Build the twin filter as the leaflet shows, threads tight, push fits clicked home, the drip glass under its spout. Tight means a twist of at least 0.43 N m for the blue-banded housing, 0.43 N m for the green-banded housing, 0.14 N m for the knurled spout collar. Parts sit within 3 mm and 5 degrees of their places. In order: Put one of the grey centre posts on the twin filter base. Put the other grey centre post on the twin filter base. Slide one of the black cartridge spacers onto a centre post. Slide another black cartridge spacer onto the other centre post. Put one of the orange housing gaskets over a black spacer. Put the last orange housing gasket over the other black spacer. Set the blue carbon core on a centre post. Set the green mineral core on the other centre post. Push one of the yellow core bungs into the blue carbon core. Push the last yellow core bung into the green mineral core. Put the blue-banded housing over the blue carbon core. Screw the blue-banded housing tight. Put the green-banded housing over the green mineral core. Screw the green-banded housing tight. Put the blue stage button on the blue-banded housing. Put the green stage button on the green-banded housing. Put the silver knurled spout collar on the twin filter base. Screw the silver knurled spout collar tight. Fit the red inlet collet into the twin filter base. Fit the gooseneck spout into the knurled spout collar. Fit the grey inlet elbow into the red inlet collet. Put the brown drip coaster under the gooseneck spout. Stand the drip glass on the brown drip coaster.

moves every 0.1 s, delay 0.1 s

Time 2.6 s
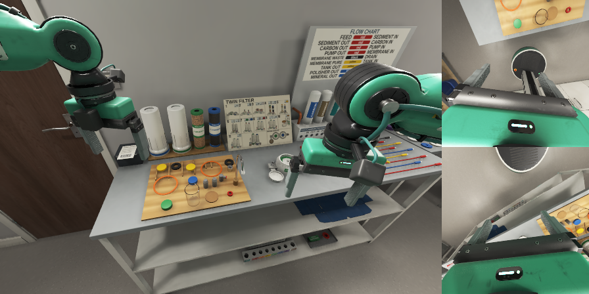C536 R547569306499600499402499518110e636526278 L440556327500600500599500483110e365494271 E510535

R500499499 L500499499
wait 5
R501499497
hold
hold
hold
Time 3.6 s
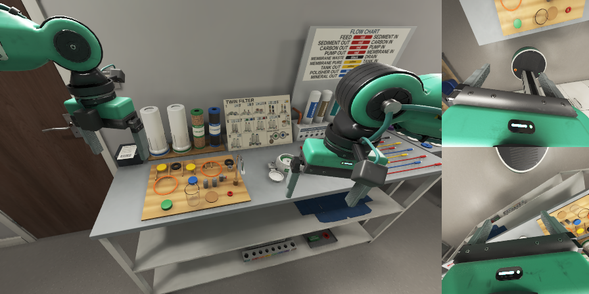C536 R547568306499600499402499518110e636526278 L440556327500600500599500483110e365494271 E510535

hold
R500496499e500497501 L500496498e501496502
R500490499e500491501 L500490498e501490502
R500484498e500485501 L501484498e501484502
R500479498e500481500 L501479499e502479501
R500474498e499478500 L500474499e502477500
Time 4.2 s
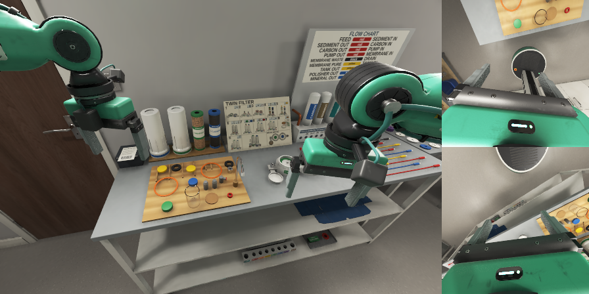C536 R547568306499600499402499518110e636526278 L440556327500600500599500483110e365494271 E510535

R500473499e499478500 L500472499e502477500
R500477499e500480501 L500476498e501479501
R501480499e500481501 L500480498e501479502
R501479499e500480500 L500479499e501478502
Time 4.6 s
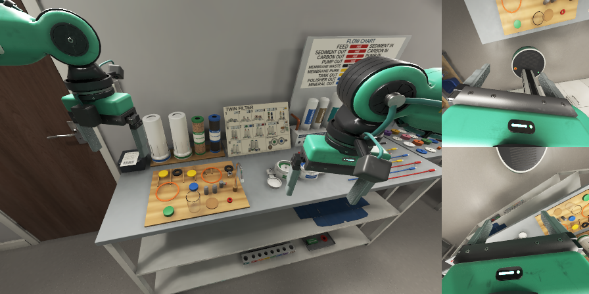C536 R547567306499600499402499518110e636525278 L440554327500600500599500483110e366493270 E510535

R500478499e500479500 L501478499e501478502
R500477498e500479501 L501477499e501479502
R500479498e500480501 L500479498e501479502
R500479499e500480501 L500479498e501478502
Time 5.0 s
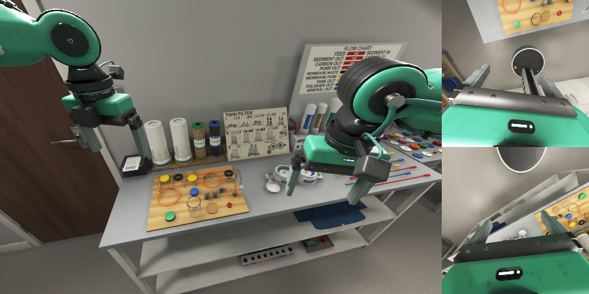C536 R547567306499600499402499518110e636525278 L440554327500600500599500483110e366493270 E510535

R500478499e500479501 L500477499e501477502
R500476499e500478500 L500476499e502477502
R501478498e500479500 L500478499e501478502
R501478498e500480501 L501478498e501478502
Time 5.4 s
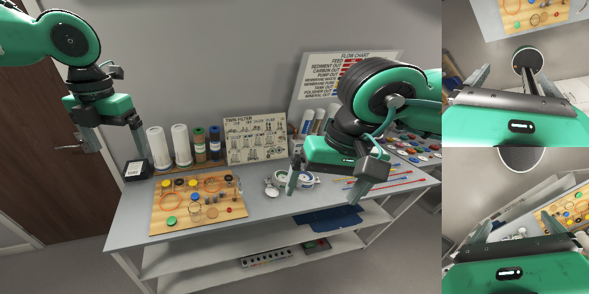C536 R547567306499600499402499518110e636525278 L440554327500600500599500483110e366493270 E510535

R500478499e500480501 L501478498e501477502
R500479499e500479501 L500479498e501477502
R500483499e500480501 L500483499e501478503
R500488498e501486501 L500488499e501484503
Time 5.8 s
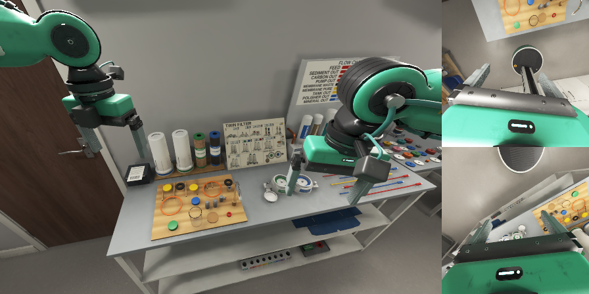C536 R547567306499600499402499518110e636525278 L440554327500600500599500483110e366493270 E510535

R500494498 L500494499e501492503
hold
hold
hold
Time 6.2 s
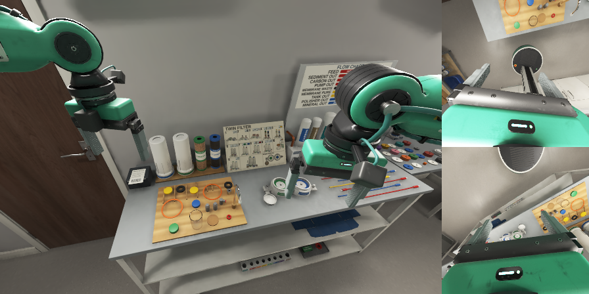C536 R547569306499600499402499518110e636526278 L440556327500600500599500483110e365494271 E510535

B504497506
B513492517
B524486530
B534480541
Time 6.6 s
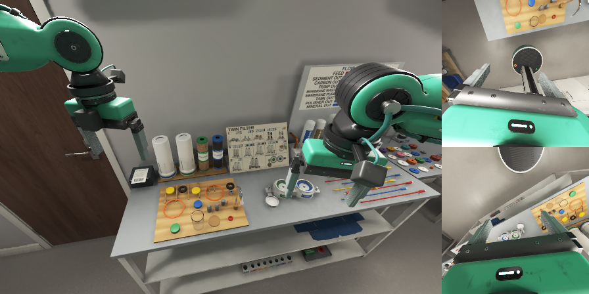C535 R548568306499600500402499518110e637526277 L440556327501600501599500483110e366494273 E510535

L504500503 B542476552
B549472560
B554470567
B557468571
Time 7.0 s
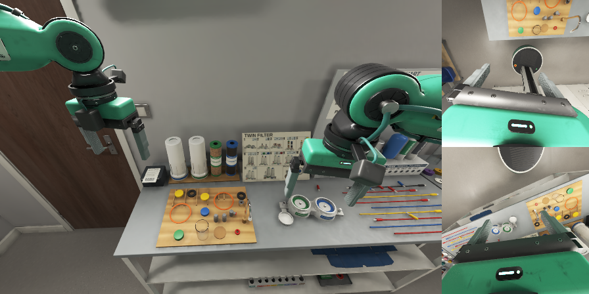C536 R547569306499600499402499518110e635526272 L440556327500600500599500483110e365493272 E510535

B558468572
B557469570
B555471567
B549473561
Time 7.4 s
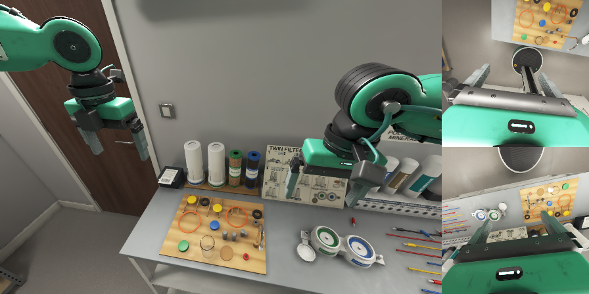C536 R547569306499600499402499518110e636526278 L440556327500600500599500483110e365494271 E510535

B542476553
B533480542
B523486530
B513492517
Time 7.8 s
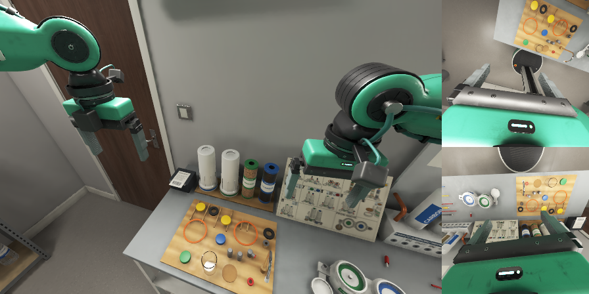C536 R547569305499600499402499518110e635526274 L439556326500600500599500483110e364494269 E510535

hold
hold
hold
hold
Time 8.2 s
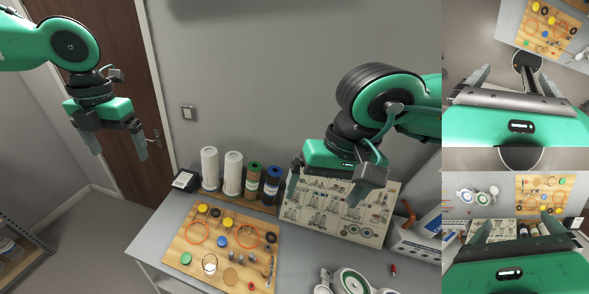C536 R547568305499600499402499518110e636526277 L439556326500600500599500483110e365494270 E510535

hold
hold
hold
hold
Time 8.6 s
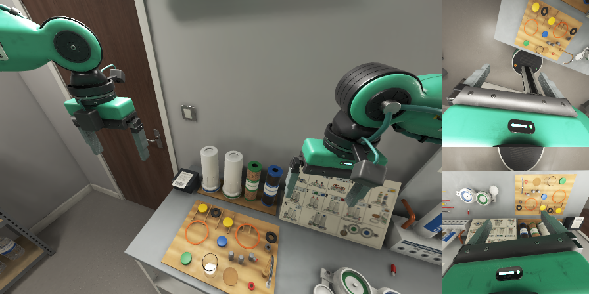C536 R547569306499600499402499518110e636526278 L440556327500600500599500483110e365494271 E510535

hold
E493504
E471517
E439537
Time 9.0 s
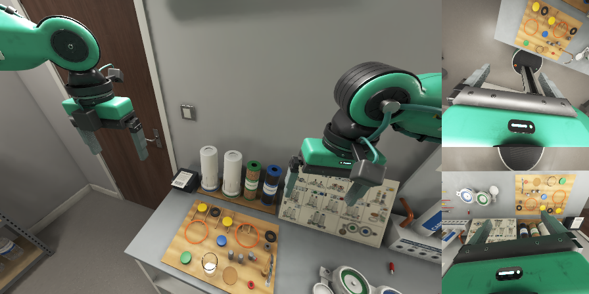C536 R546568306499600499401499516110e636526280 L438556326500600500599500484110e365494269 E510536

E408555
E390566
E391565
E413552
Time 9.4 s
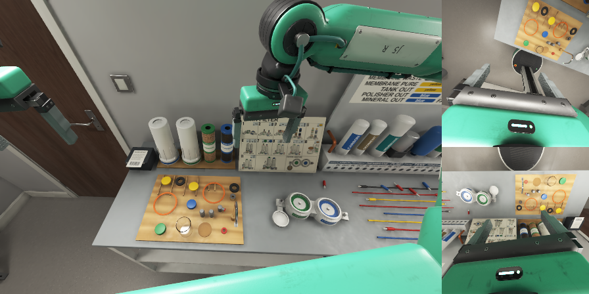C549 R515564322500600499402499480110e608521329 L407551301500600500598500521110e359489222 E489548

E447532
hold
hold
hold
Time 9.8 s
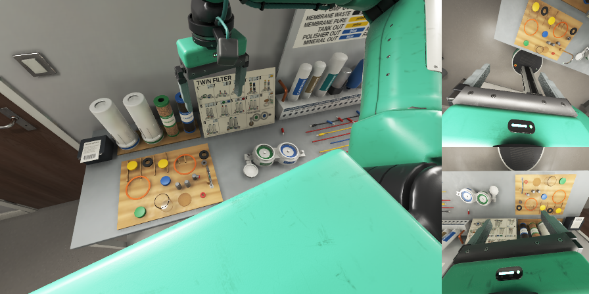C557 R493561326500600499410499457110e582519355 L393549281500600500590500543110e365486192 E475557

hold
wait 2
R495501500500505500500
R487502501499512500500
R474505502498523500500
